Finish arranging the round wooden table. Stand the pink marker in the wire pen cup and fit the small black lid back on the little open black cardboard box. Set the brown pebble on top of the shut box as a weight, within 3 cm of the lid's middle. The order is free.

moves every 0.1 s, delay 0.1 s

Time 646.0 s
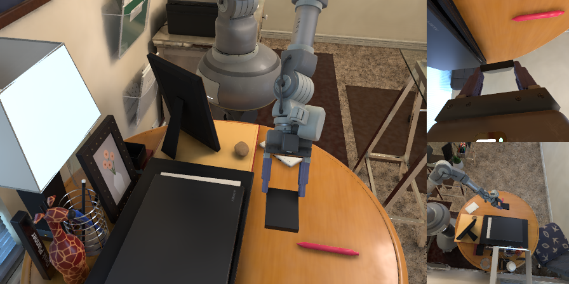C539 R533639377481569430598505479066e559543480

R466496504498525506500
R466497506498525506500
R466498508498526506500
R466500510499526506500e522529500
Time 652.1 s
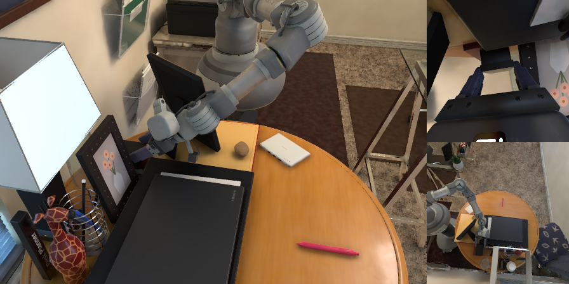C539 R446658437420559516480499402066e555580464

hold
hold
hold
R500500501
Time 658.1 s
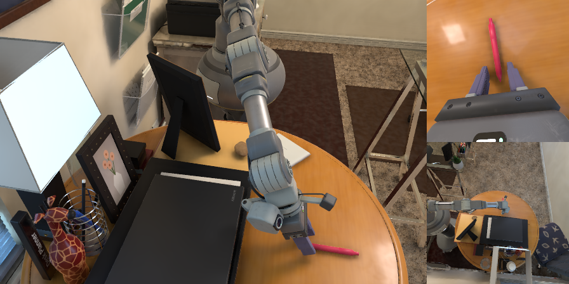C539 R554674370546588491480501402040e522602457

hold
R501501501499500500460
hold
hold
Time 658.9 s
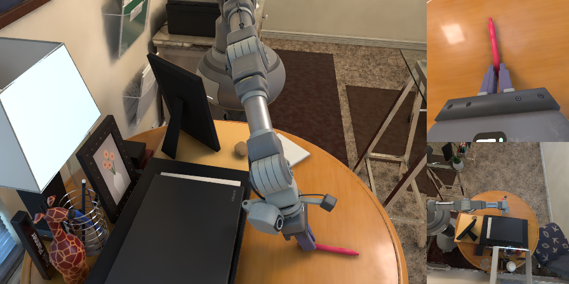C539 R554674370546588491480500402011e521600457

hold
R498485499499500500500
R496469498497501501500
R489451494491501503500
R482443493486501506500e474417505
R476444490482501509500
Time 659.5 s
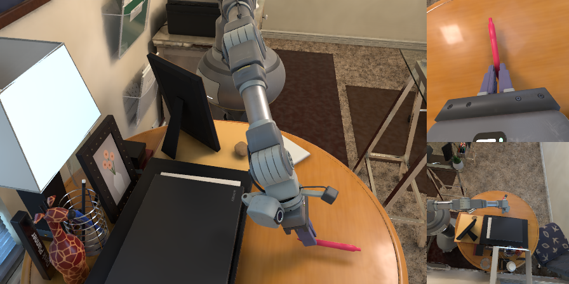C539 R553664368544588485479494402011e515581457

R473448489480501511500
R472455488479501512500
R470460488479501513500
R469465489480501514500
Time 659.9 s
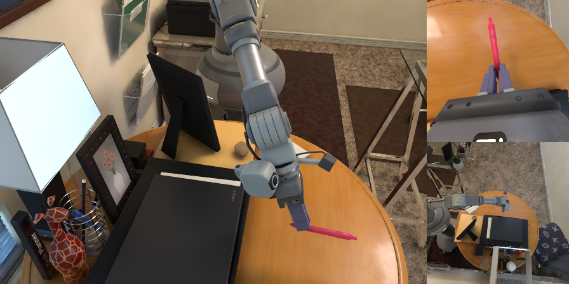C539 R544647364533587465480470407011e510560462

R468467489481502515500
R467468489483502517500
R466469490484502518500
R464470491486501520500
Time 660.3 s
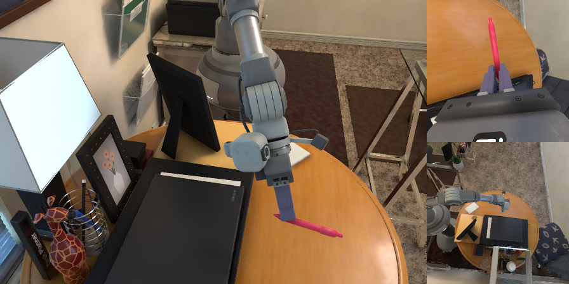C539 R533636361518582446486448416011e513548467

R463471493489501522500
R462473494492502523500
R462474496495503524500
R462476498498503525500
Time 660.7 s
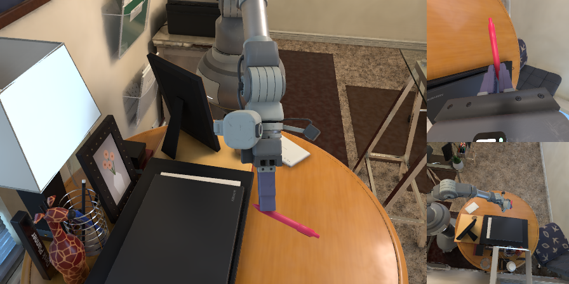C539 R521627358498577436500436423011e521541470

R461477499500503525500
R461479501503503525500
R461481503504504525500
R460482505506504525500
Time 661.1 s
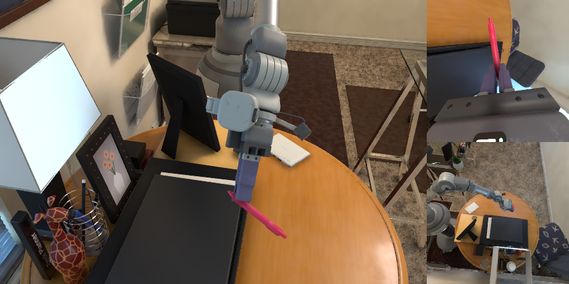C539 R508619358475574437515439423011e531541471

R460483506507504524500
R458485508509504524500
R457487510510504523500e505510495
R456489512510505523500
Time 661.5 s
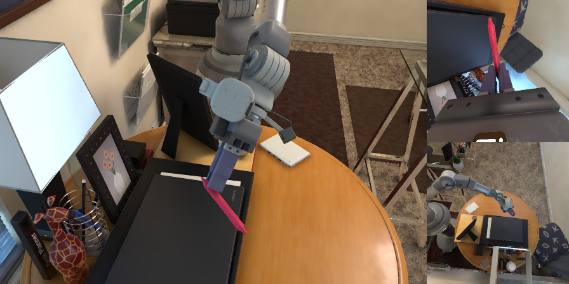C539 R494614360454569444527451417011e535544470

R455489513510505523500
R455491514510505523500
R457491514510505523500
R458492515510505523500
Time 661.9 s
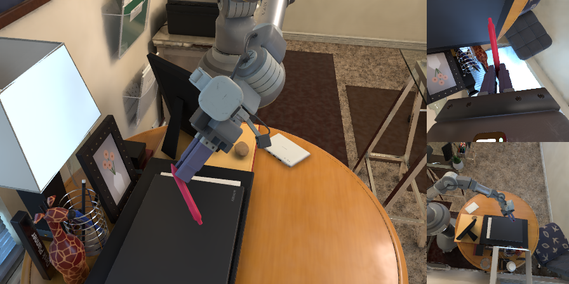C539 R479610364435561455533469411011e536548468

R458493515509505523500
R458495516508505523500
R458496516508505523500
R456498517508505523500
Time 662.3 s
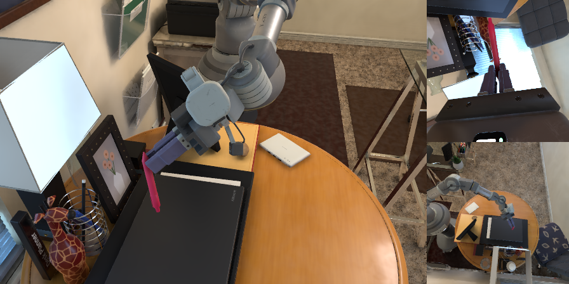C539 R465608369419546464534487407011e539555465

R454500517507505522500
R452505516506504520500
R453508515505504516500
R460511512503503511500
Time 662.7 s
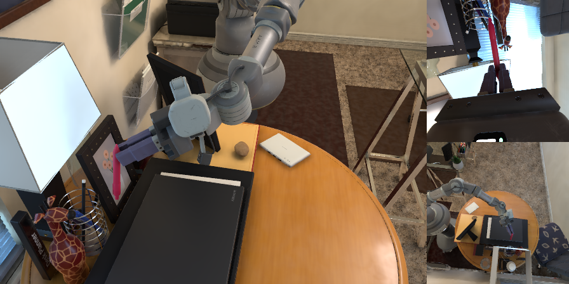C539 R450608374408528472530503405011e538565462

R468511509502502507500
R481509506
R490505504
hold
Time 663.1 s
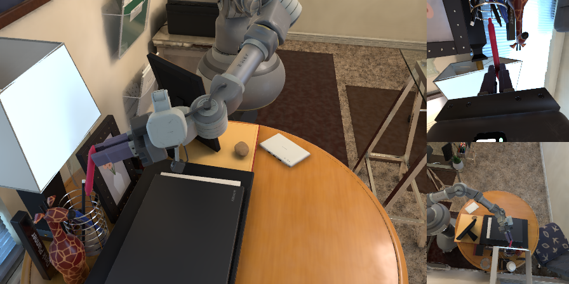C539 R440611377405521475527508404011e536570460

hold
hold
R495512500500500493500
R490525500500500487500
R485536499500499480500
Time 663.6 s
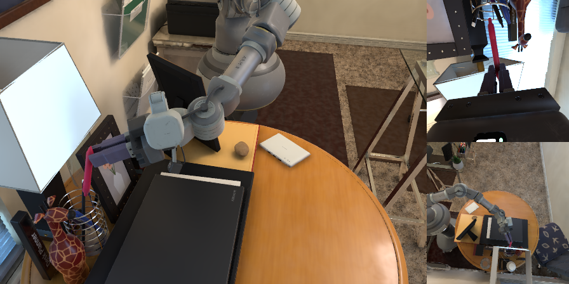C539 R439613377406524475527507404011e533569460

R482541499500499477500
R482542499500499475500
R482541499500499475500
R482540500500499476500
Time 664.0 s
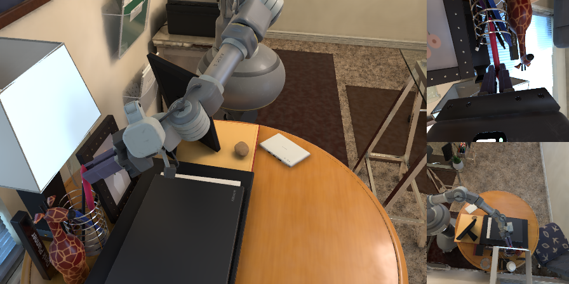C539 R433626376415546475528500404011e519567459

R484536500499499479500
R488529500499499483500
R491522500499499487500
R495513500
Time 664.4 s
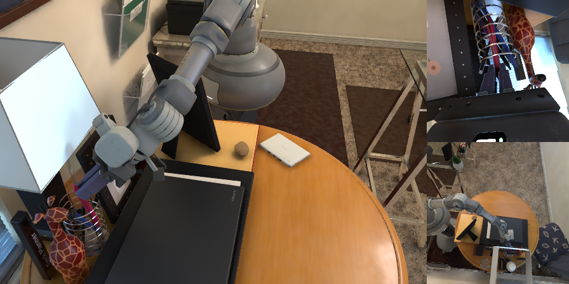C539 R428638376428564474528493404011e505567460

hold
hold
hold
R500500501
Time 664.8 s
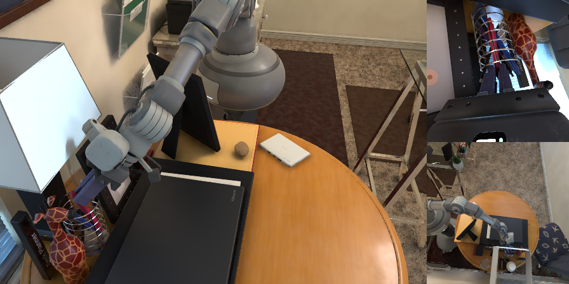C539 R427640376431568474528491404011e503568461

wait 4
R501499501
hold
hold
R500500501
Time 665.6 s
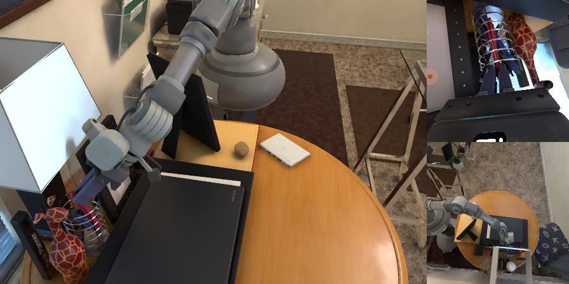C539 R427640376431568474528491404011e503567461

hold
hold
R500500501500500499515
R501500501500500499510
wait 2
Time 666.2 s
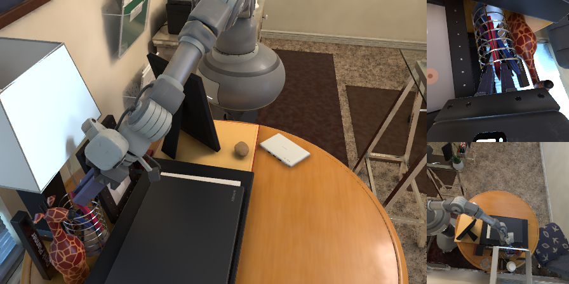C539 R427640376432568474528491404026e503567461

R500501501
hold
hold
hold
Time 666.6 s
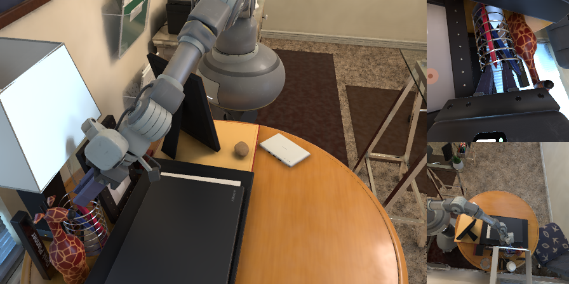C539 R427640376432568474528491404021e503567461

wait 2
R507493502
R513485503
R522475505
R528469507
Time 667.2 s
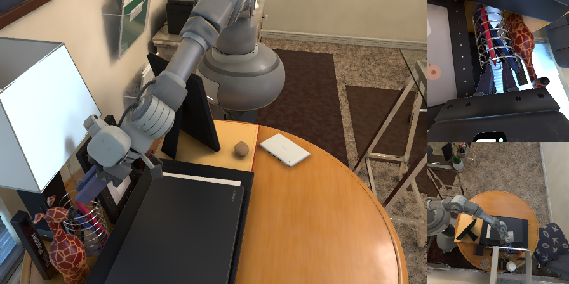C539 R430636377432568473528491405021e506563462

R531464508
R534462509
R538461512500500501500
R542463516500501502500
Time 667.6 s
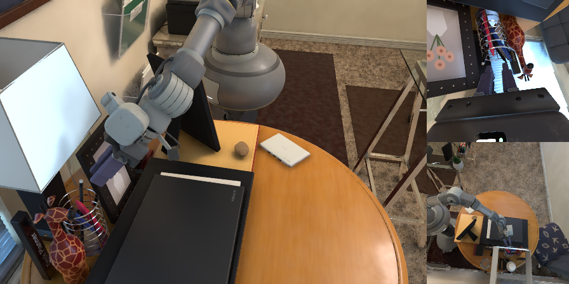C539 R441624379432568473529491405021e514551465

R549471524500501504500
R553481532500501505500e551466524
R554494539499501506500e557472525
R553505544499501506500
